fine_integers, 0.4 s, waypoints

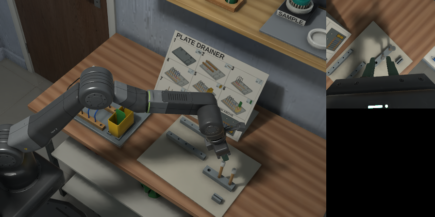R 494 -624 184, 25 -24 -94, -69 -72 0, 29. Base. Camera -339 -870 1429, 54 33 -77, 56 -83 4
49413,-62436,18410,27537,-11130,5004,2901,0,0,0

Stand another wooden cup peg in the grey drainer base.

49320,-63179,17055,27453,-11182,5031,2901,-6,20,-1
